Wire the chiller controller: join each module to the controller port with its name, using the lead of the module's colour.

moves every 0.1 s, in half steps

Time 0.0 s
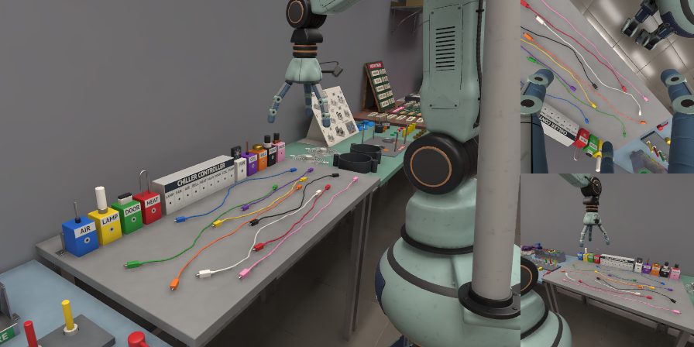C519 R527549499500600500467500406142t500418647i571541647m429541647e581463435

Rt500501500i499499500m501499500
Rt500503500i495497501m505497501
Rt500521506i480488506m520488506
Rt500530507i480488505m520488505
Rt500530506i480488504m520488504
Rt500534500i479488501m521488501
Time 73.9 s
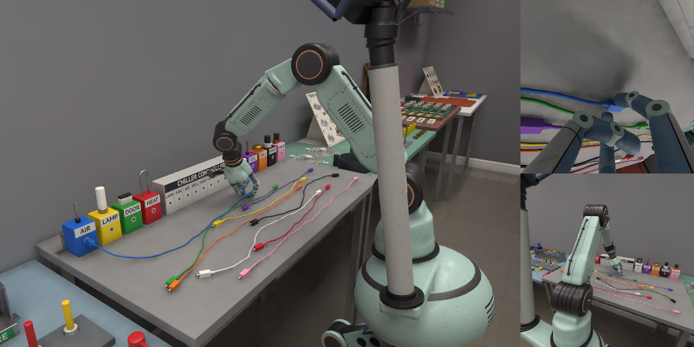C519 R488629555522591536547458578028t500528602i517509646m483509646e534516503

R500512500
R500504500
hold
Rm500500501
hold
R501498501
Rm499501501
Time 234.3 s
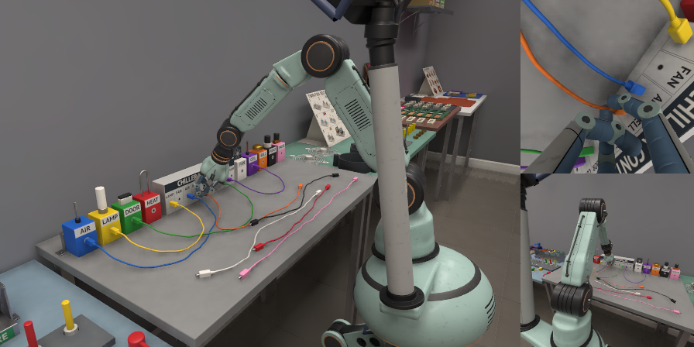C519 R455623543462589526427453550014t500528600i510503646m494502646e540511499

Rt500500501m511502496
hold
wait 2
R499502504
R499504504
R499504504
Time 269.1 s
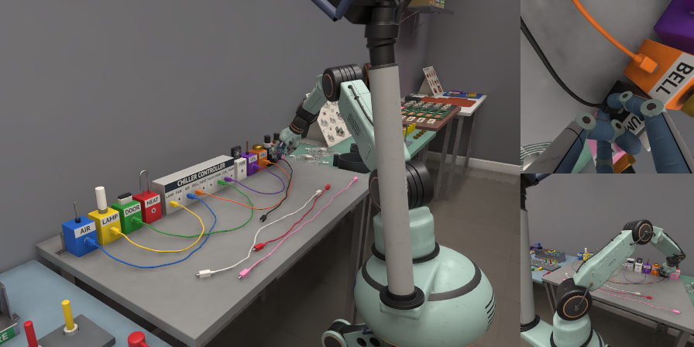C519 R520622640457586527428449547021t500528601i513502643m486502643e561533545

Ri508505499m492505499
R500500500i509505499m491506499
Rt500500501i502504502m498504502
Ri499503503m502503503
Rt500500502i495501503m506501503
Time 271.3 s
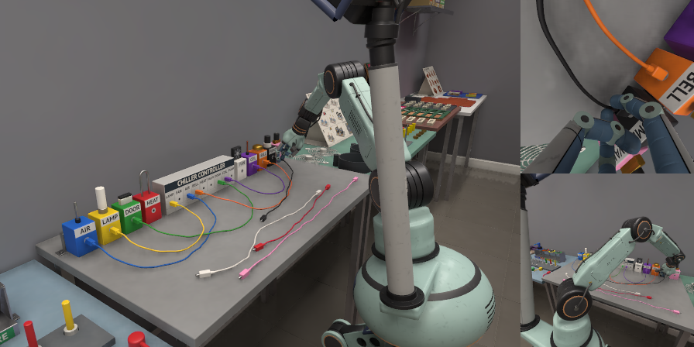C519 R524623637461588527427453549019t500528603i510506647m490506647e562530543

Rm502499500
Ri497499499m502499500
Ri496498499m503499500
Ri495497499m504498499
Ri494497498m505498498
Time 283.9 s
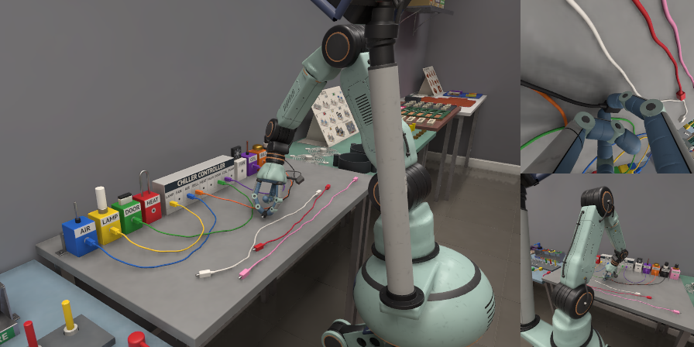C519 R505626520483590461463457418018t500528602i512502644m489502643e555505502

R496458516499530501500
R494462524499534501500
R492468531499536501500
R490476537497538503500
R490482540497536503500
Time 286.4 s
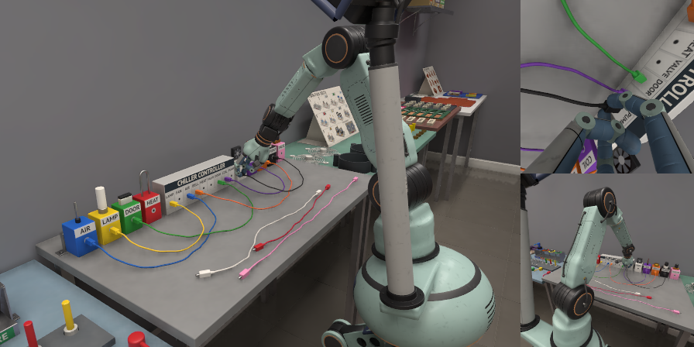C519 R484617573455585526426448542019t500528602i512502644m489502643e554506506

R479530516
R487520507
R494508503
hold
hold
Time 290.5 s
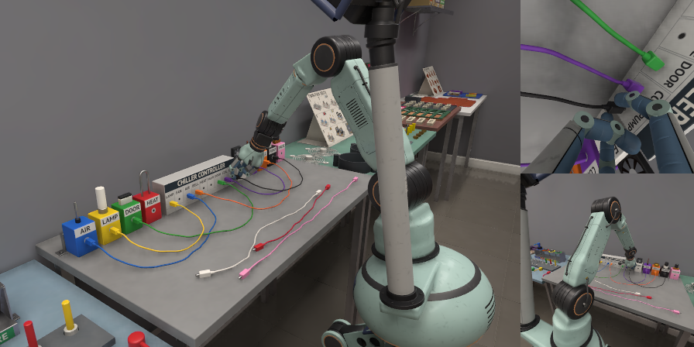C519 R482623582458586528429449549029t500528602i517509646m483509646e549512512

R522504488494500492500
R514502494497500494500
hold
hold
hold
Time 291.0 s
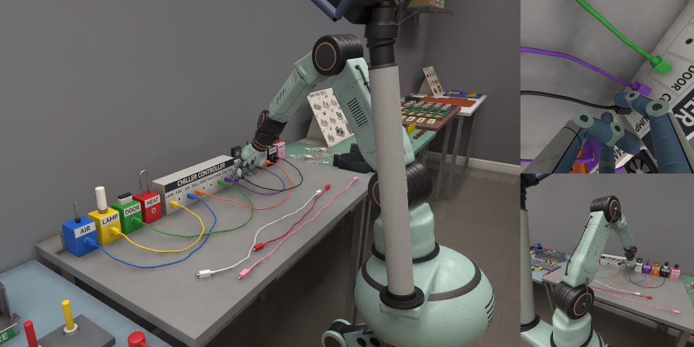C519 R484623580461588527427452550029t500528602i517509646m483509646e549511512

Ri492495500m508496500
hold
hold
Ri496498500m504498500
hold
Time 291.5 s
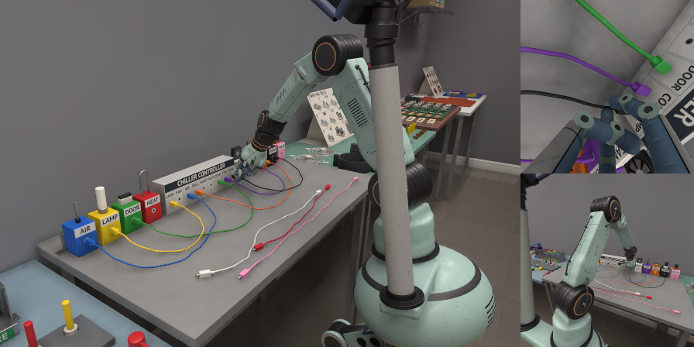C519 R484623580461588527427452550018t500528602i510505647m490506647e549511512

Ri498500500m502499500
Ri497500500m503498500
Rt500500499i496500499m504498499
Ri495500498m505498498
Rt500500501m505498497
Rt500500501i494500497m506498497
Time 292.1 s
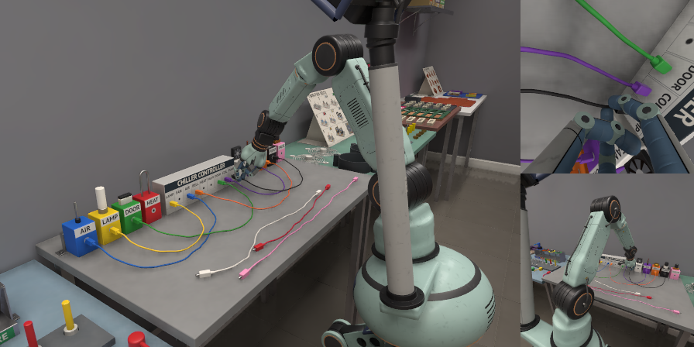C519 R484623580461588527427452550016t500528602i509505647m491505647e549511512

Ri494500496m506498496
hold
R496500502
R490500505
R487500507
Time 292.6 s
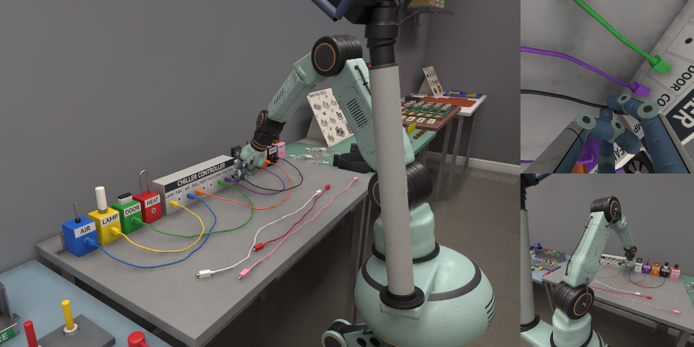C519 R483623581461588527427453550015t500528603i509503645m492502645e549511512

R489498509
R490498507
Rt500500499i499506503m500507502
Ri498510504m500510504
Ri496513503m501514504
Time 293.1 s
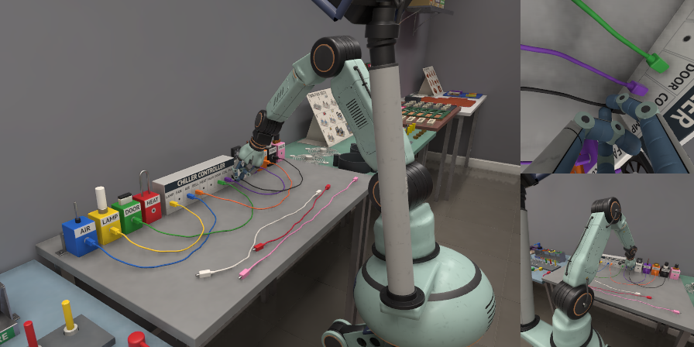C519 R482623581461588526427453550016t500528602i509502647m490503647e548512513

Rt500500501i493513502m505513503
Ri484500491m517499491
Rt500500499m518496489
hold
Ri489503495m517499490
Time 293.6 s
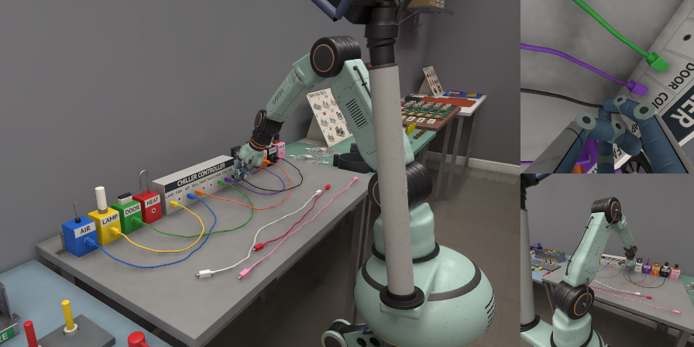C519 R482623582461588527427453550013t500528601i505500644m491501646e548512513

Ri491505497m516501492
Ri492505498m516502493
hold
hold
hold
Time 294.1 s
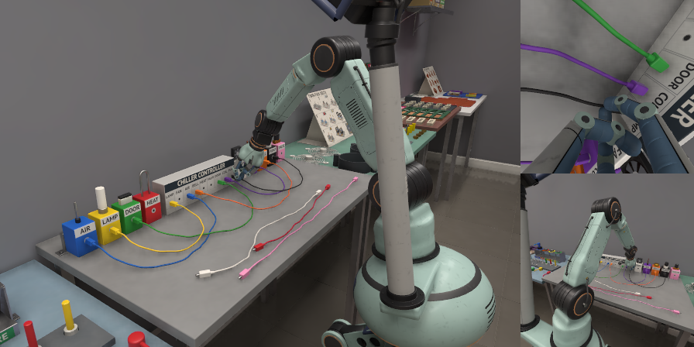C519 R482623581461588527427453550013t500528601i506500644m491502646e548512513

R493494502
R490490502
R485492505
R482496510
R479498513
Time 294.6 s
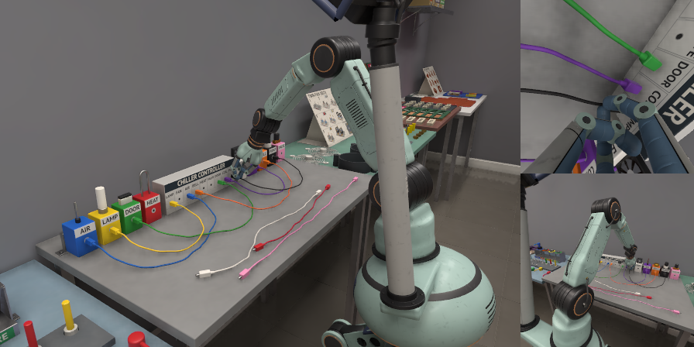C519 R481622582461588526427453550012t500528601i506499644m493498644e548512513

R479500513
Ri491508499m513507496
Rt500500501i491509499m514508496
hold
hold
R496502504t500500501
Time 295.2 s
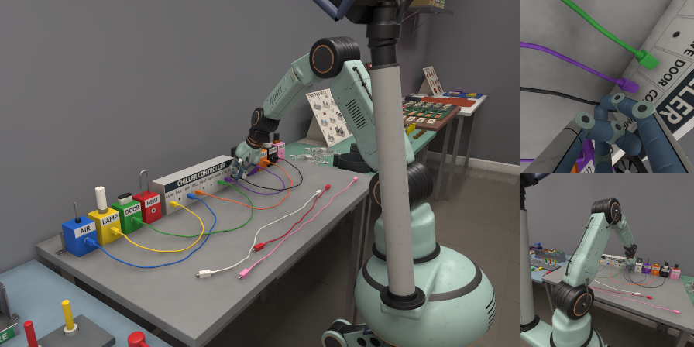C519 R480622582461588526427453550014t500528602i506495643m493495643e547513513

R503502500
R510502495
R513502493
R508500494
R503500497500500500500t500500499i490501496m514500493
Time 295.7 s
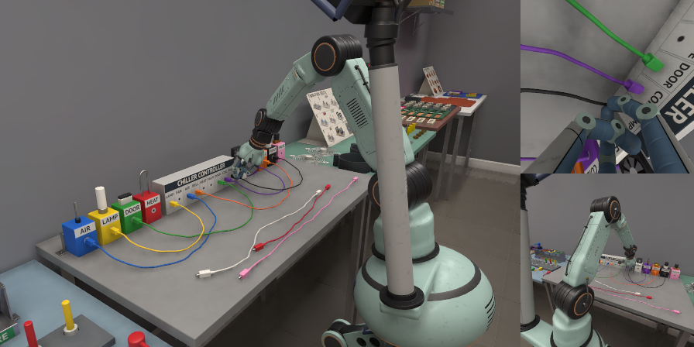C519 R482622581461588527427453550014t500529602i508504646m493504646e549511512

Ri489499495m514498493
hold
Rt500500501i507504500m495504499
Ri508505500m492505500
hold
Ri509505500m491504499
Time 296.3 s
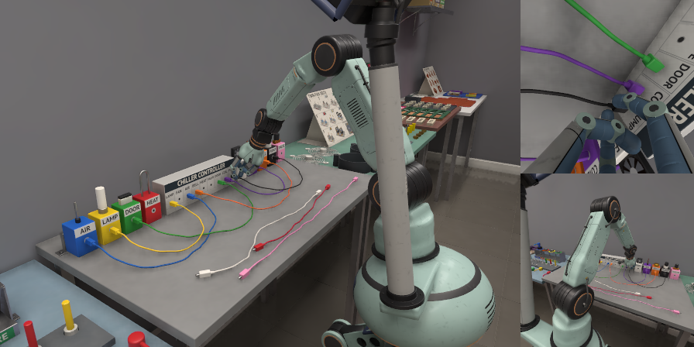C519 R482622581461588527427453550024t500529603i514509646m487508646e549511512

Rt500500498i504502500m491504499
Rt500499498i501500500m495502500
Rm499501501
Rm502499502
Rm502499501
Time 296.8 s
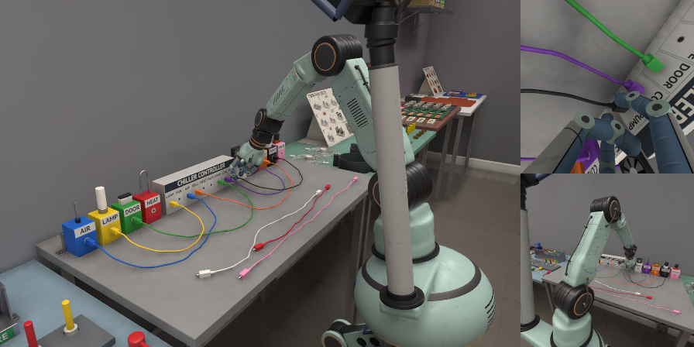C519 R482622581461588527427453550029t500528601i516510646m483510646e549511512

Rt500500501
Rt500501501
Rt500501501
hold
R500496500
R506482497500502500500
R513468493500506500500
R529462486499518499500
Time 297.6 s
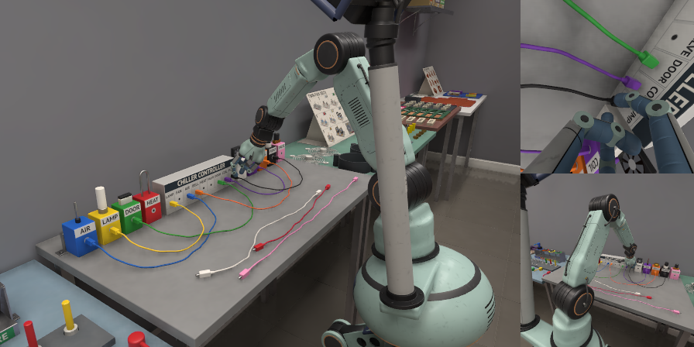C519 R483619580461588527428453551029t500529602i516509646m483510646e551509509

R542464482499530499500
R552476480499536499500
R556486481499538499500
R559494484499540499500
R558500486499540499500
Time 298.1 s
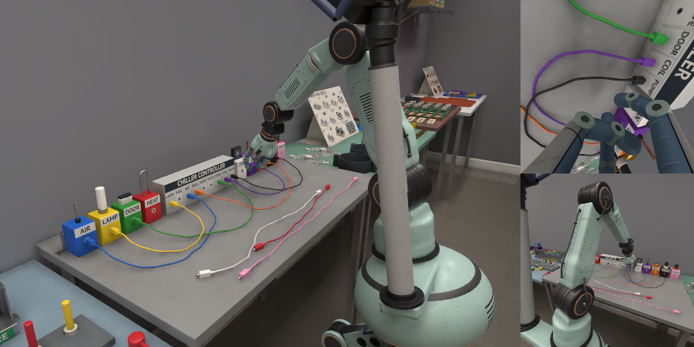C519 R498612575473589537448454572029t500529602i516509646m483510646e559503500

R556504484499540499500
R556504484499540499500
R558502486499538499500
R558502486499538499500
R558502486499540499500
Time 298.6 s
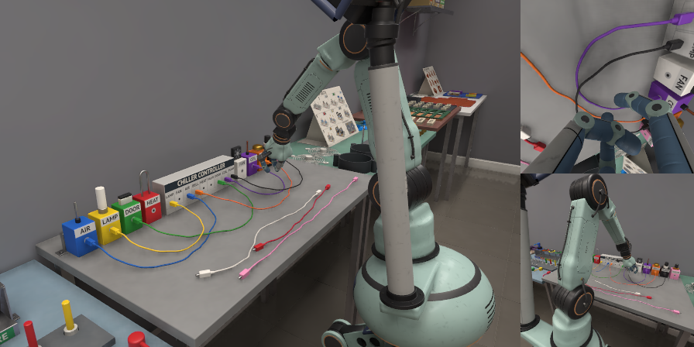C519 R514613571488589544476455586029t500529602i516509646m483510646e563500494

R556504487497540500500
R556504487497540500500
R556504487499540499500
R556502487499538499500
R556504487497538500500
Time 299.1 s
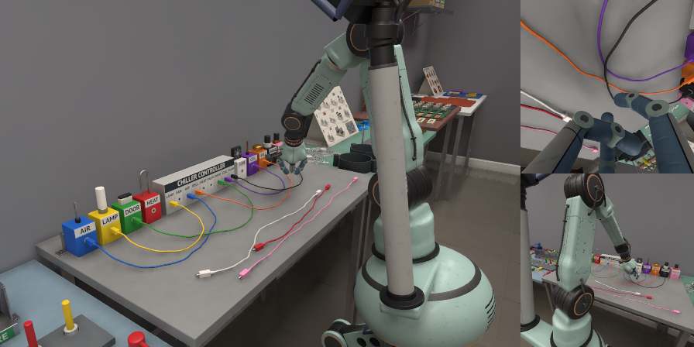C519 R528614568502590544506456590029t500529602i516509646m483510646e567498490

R558506489497540500500
R556508487499540499500
R556510487499538499500
R552510489500536500500
R544510492500528500500
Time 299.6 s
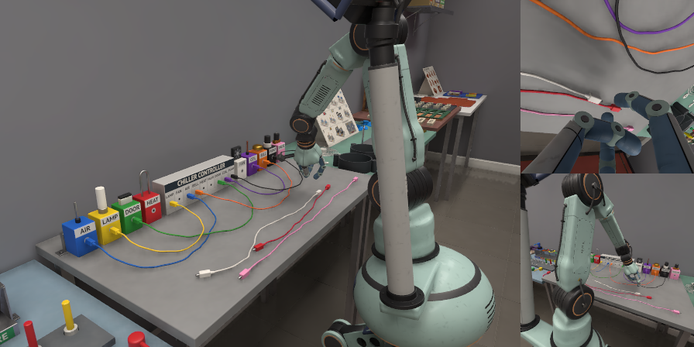C519 R544616565517590539537457582029t500529602i516509646m483510646e568498489

R531506493499518499500
R517504497499510499500
hold
hold
hold
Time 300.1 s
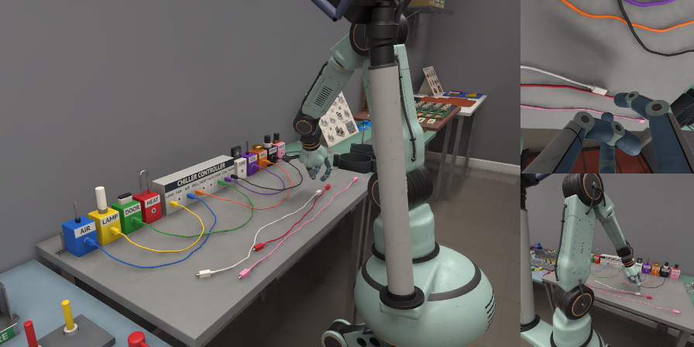C519 R550617563522591536547458577029t500529602i516509646m483510646e568498490

R500516494500502500500
R500534489499504501500
R498546490499506501500
R498548493500506500500
R498538496
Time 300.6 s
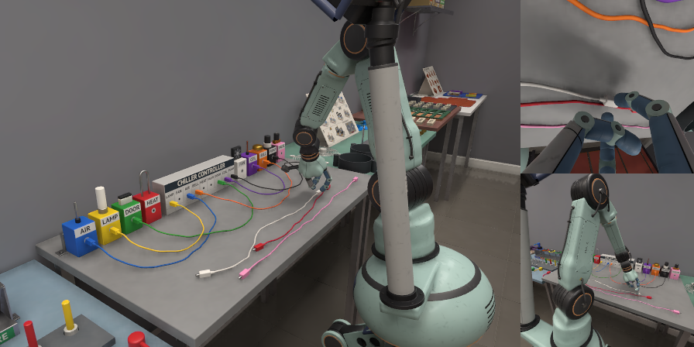C519 R549626562523591535550458576029t500529602i516509646m483510646e564500495

R500524497
R501512499
hold
hold
hold
Ri492495500m508495500
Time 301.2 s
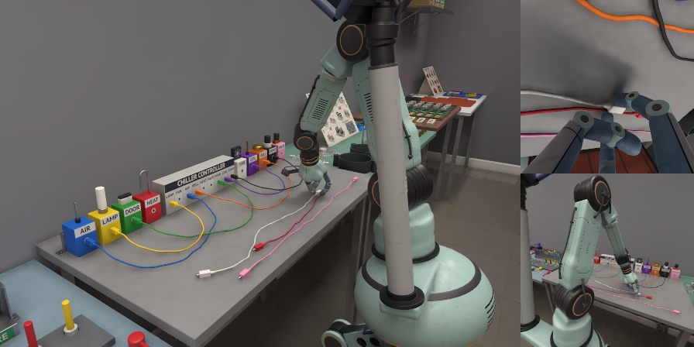C519 R550629561523591535550458576029t500529602i516509646m483510646e562501497

Rt500500501i483490490m517490490
Ri483490490m517490490
Ri483491489m517491489
Ri481496489m519495489
Ri479499489m521498489
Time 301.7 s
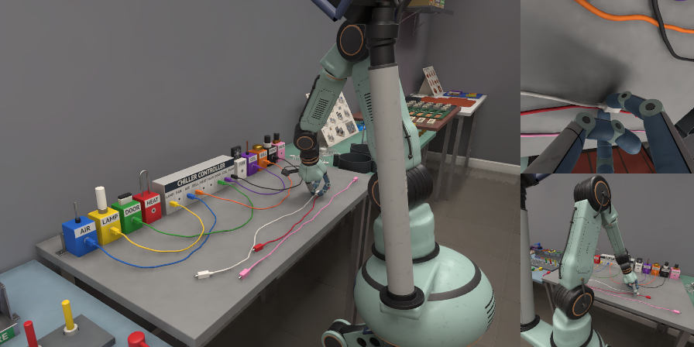C519 R550629561523591535550458576019t500529603i511501643m488502644e562501497

Ri479500489
Rt500500499
hold
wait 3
R496484502500496500500
R493466504500490500500
